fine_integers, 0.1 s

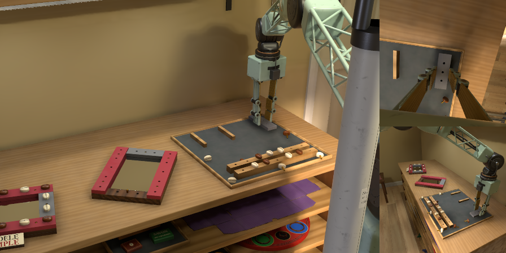R 1012 -415 826, 0 0 -100, 2 -100 0, 41. Camera -496 745 1681, 79 -44 -43, -48 -88 1
101243,-41454,82553,-31413,-286,-19,4085

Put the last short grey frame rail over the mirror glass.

100906,-40485,85465,-31408,-491,-20,3143
